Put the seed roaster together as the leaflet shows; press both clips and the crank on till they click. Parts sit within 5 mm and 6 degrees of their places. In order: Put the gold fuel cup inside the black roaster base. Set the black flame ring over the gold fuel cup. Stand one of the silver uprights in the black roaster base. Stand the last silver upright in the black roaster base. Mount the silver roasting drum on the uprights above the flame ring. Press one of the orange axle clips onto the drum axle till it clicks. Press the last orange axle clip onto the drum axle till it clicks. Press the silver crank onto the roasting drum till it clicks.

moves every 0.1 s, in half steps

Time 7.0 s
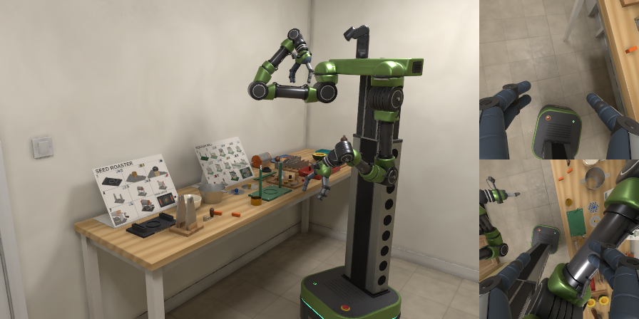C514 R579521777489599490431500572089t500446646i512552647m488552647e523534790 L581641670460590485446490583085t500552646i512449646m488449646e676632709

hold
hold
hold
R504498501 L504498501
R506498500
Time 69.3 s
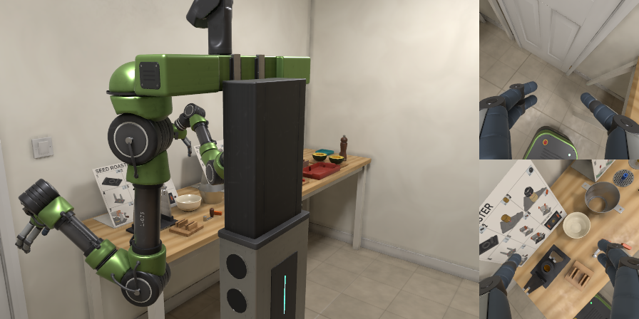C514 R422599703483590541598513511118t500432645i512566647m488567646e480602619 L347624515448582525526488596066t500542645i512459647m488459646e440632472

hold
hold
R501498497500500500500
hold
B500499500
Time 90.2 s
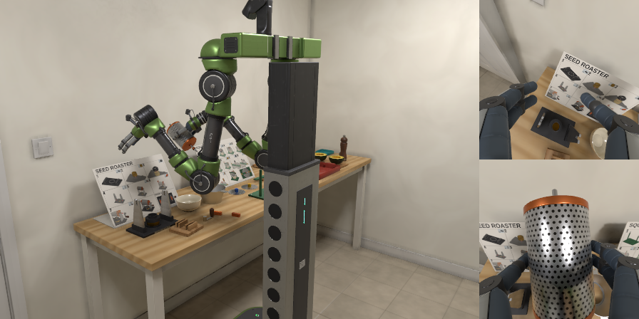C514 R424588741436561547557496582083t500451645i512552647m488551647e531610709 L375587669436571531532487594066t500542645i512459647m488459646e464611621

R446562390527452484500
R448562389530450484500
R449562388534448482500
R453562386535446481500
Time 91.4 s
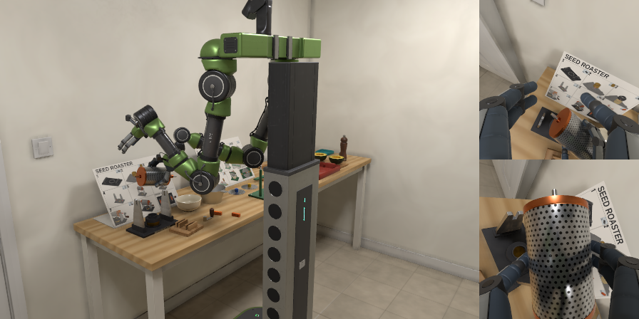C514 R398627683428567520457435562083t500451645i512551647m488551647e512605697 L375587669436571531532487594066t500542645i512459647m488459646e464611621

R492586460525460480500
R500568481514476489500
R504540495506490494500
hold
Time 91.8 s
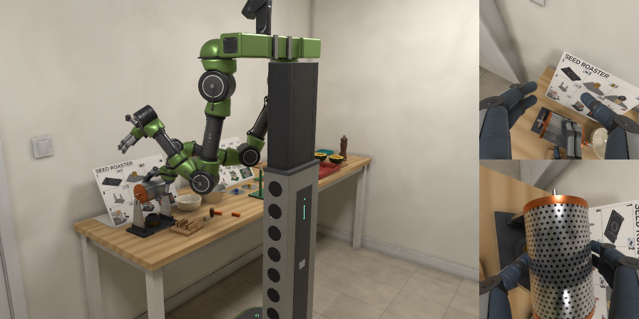C514 R397641677431571515441433545083t500451645i512551647m488551647e509603695 L375587669437571531532487594066t500542645i512459647m488459646e464611621

R504502500
hold
hold
R504510502499502503500
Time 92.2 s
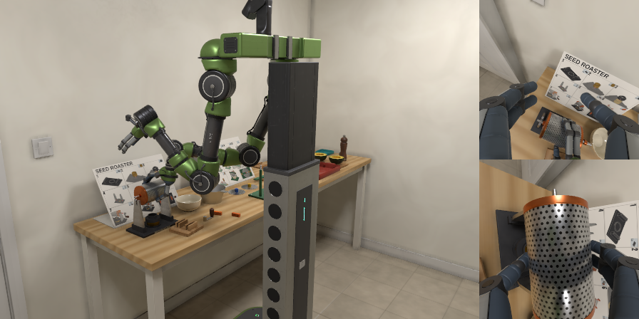C514 R397641677431571515440433544083t500451645i512551647m488551647e508603695 L375587669437571531532487594066t500542645i512459647m488459646e464611621

R505524504498504504500
R505538504
R504538502
R503534501
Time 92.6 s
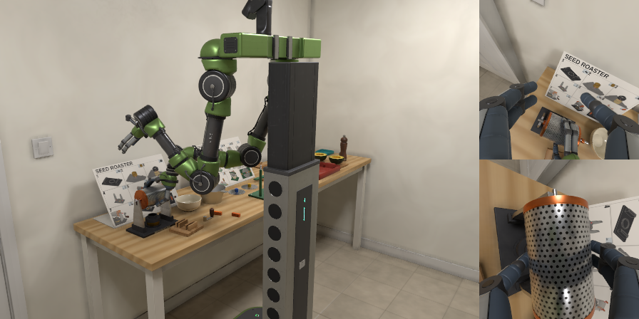C514 R397648678431570516442433546083t500451645i512551647m488551647e510604696 L375587669437571531532487594066t500542645i512459647m488459646e464611621

R504524500
R504514500
hold
hold
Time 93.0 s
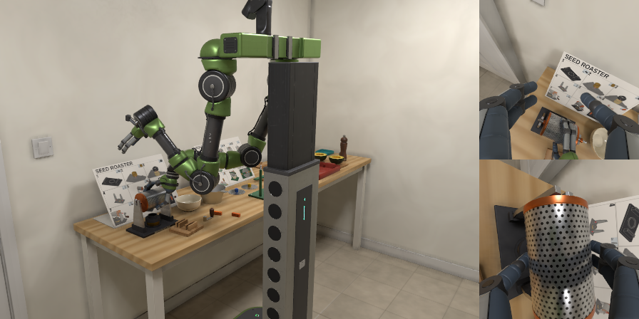C514 R397651678431570516442433546083t500451645i512551647m488551647e510604696 L375587669437571531532487594066t500542645i512459647m488459646e464611621

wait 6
R503498501t500512500i500490500m500490500
Rt500501500i500500501m500500501
Rt500499500i500502500m500502500
Rt500498500i500503500m500503500
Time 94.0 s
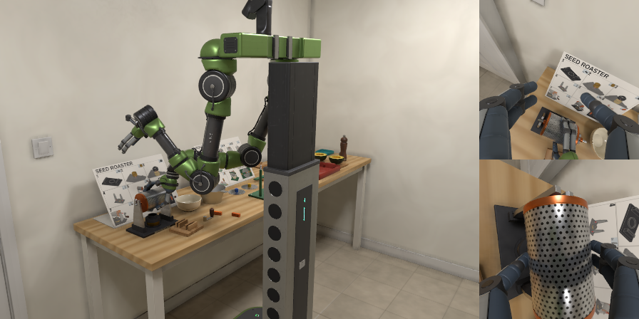C514 R397651678431570516442433546087t500449645i512553647m488553647e510604696 L375587669437571531532487594066t500542645i512459647m488459646e464611621

Rt500497500i500503500m500503500
Rt500491500i500507500m500507500
Rt500489500i500507500m500507500
Rt500492500
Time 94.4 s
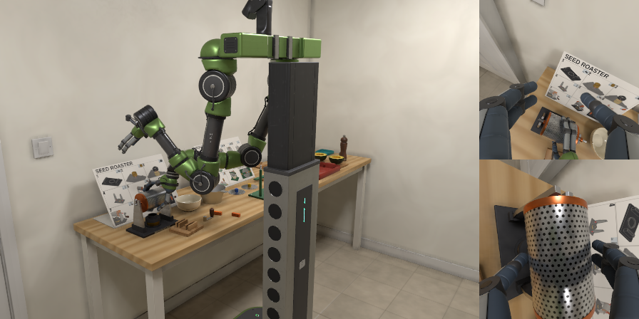C514 R397651678431570516442433546100t500441645i512559647m488558647e510604696 L375587669437571531532487594066t500542645i512459647m488459646e464611621

hold
hold
R512490500
R527476495
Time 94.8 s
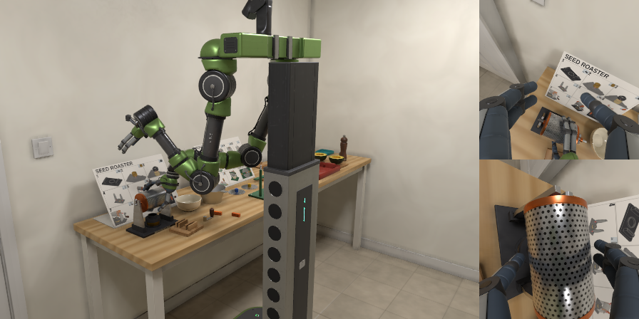C514 R397651678431570516442433546106t500438645i512561647m488560647e510604696 L375587669437571531532487594066t500542645i512459647m488459646e464611621

R546456491t500509500i500493500m500492500
R564440490t500512500i500489500m500489500
R581436507495506499500t500512500i500489500m500489500
R594450539486518497500t500512500i500489500m500489500
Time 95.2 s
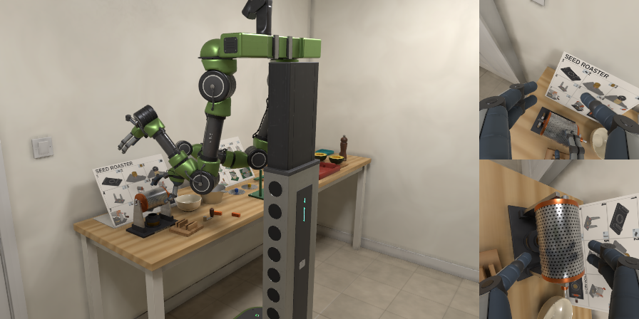C514 R409641677431571515442434548084t500449645i512551647m488550647e518607697 L375587669437571532532487594066t500542645i512459647m488459646e464611621

R600468573477532497500t500512500i500489500m500489500 L514504503
R599480592472544496500t500512500i500489500m500489500 L532514507
R599486599467550496500t500512500i500489500m500488500 L558532512495506499500
R596488601466554495500t500511500i500488500m500488500 L585548517488520496500
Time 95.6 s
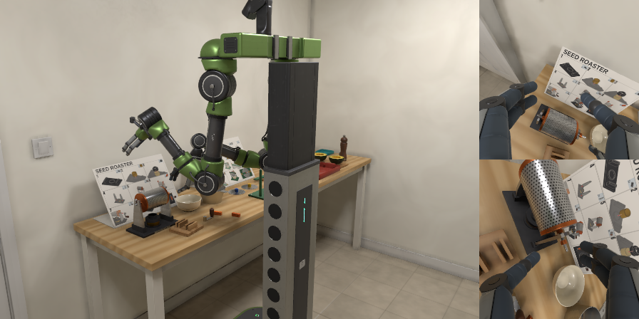C514 R423638691436575519453443568060t500462646i512540647m488539647e533611702 L379589670437571531532487594066t500542645i512459647m488459646e469612621

R594488602468554493500t500505500i500489500m500494500 L602562523483532494500
R592488603471554494500t500505500i500495500m500495500 L611568526480540493500
R592490603471554494500 L616572531480544493500
R592490603472556496500t500510498i500494499m500492499 L617570532480546493500
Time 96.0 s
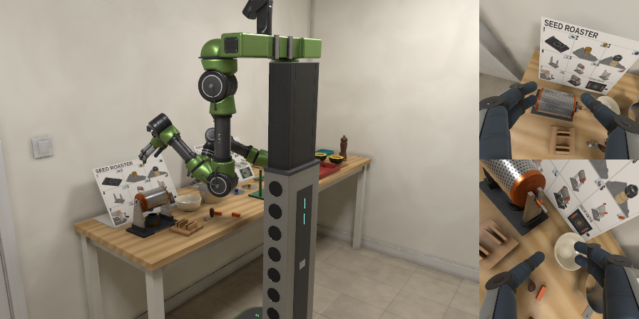C514 R441636711447582523480462590044t500470646i512531647m488531647e547612704 L400602675448577536553497584066t500542645i512459647m488459646e482612617

R591490604472558496500t500504499i500496499m500496499 L618568534481546492500
R591490604475558497500t500499500i500499500m500499500 L619566536481548492500
R590488603476558498500 L619566536483548494500
R591486602476560498500 L619566538483550494500
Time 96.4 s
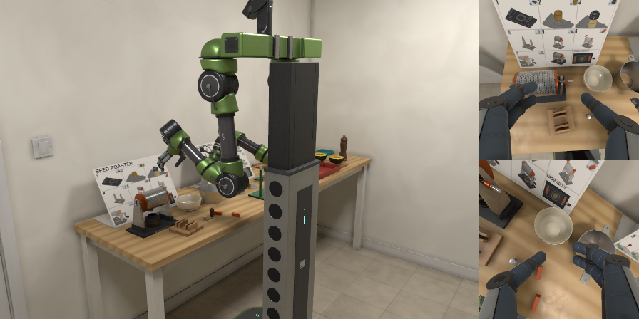C514 R457634729457587526512477597040t500471645i512529647m488528647e557612701 L420614682461583540575503566066t500542645i512459647m488459646e492611611

R593484601477562500500 L619564538484552496500
R593484601478566502500 L619564538484552496500
R595482599480566502500 L618564541485554498500
R595482599481568504500 L618564541485556498500
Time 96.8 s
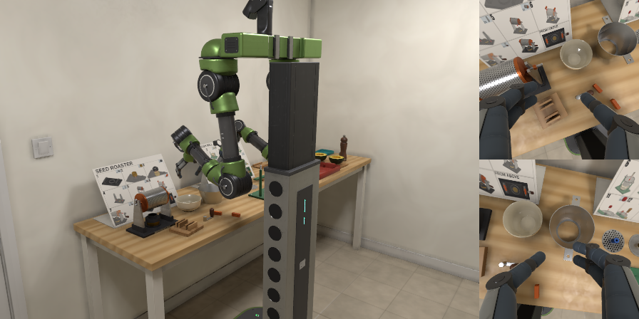C514 R473631746466590528548491587041t500470645i512529647m488529647e561611694 L441625689475588541591508540066t500542645i512459647m488459646e494610604

R595480597482570509500 L616566542485558498500
R597478596483572510500 L615566540485560498500
R598476593483574515500 L614568542487562498500
R597474588484576516500 L613570540487564498500
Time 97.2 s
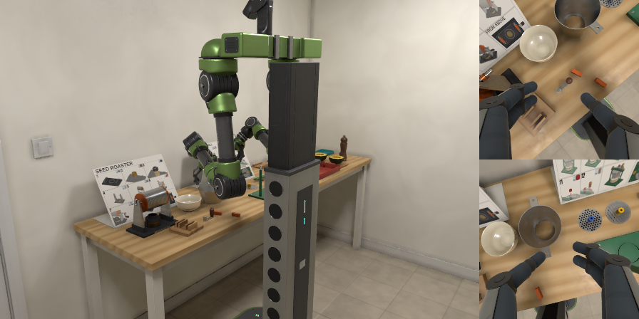C514 R487628761472591530576502565041t500470645i512529647m488529647e558610688 L458635695488591540599509509066t500542645i512459647m488459646e489610601

R587476576488566514500 L611576538488564500500
R571482560496546509500 L609580537488566500500
R548488541500524504500 L606586537489566502500
R527494521503510501500 L600590535489566502500
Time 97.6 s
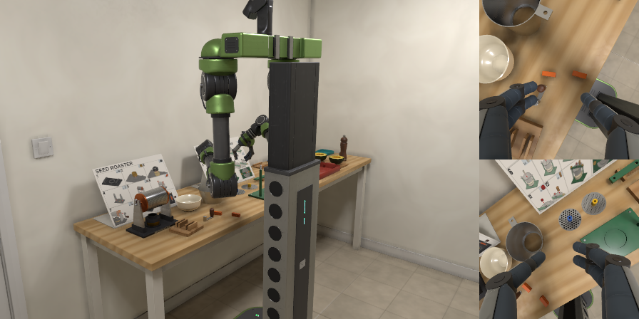C514 R500625772475591533592511538041t500470645i512529647m488529647e554610685 L477649702502594535595509471066t500542645i512459647m488459646e482611606

L591596532491554501500
L579600527494538501500
L560594522498520501500
R501498497 L537580520
